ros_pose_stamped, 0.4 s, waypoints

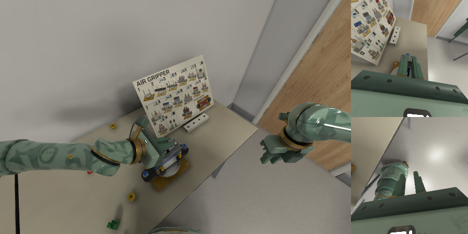R 338 -321 142, 0 0 -100, 1 -100 0, 23. L 384 23 181, 51 -65 -55, -79 -62 0, 11. Base. Head 0 48. Camera 131 0 593, 67 0 -74, 0 -100 0
right_pose: {position: {x: 0.3385, y: -0.3212, z: 0.1419}, orientation: {x: 1.000, y: 0.004, z: 0.001, w: 0.000}}
right_gripper: {position: 0.0225}
left_pose: {position: {x: 0.3837, y: 0.0226, z: 0.1812}, orientation: {x: 0.793, y: -0.385, z: 0.425, w: 0.206}}
left_gripper: {position: 0.0112}
base: {forward: 0.0000, left: 0.0000, turn_left: 0.000}
head: {pan: -0.001, tilt: 0.837}

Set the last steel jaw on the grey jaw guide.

right_pose: {position: {x: 0.3382, y: -0.3210, z: 0.1421}, orientation: {x: 1.000, y: 0.004, z: 0.001, w: 0.000}}
left_pose: {position: {x: 0.3831, y: 0.0225, z: 0.1742}, orientation: {x: 0.793, y: -0.385, z: 0.425, w: 0.206}}
left_gripper: {position: 0.0002}
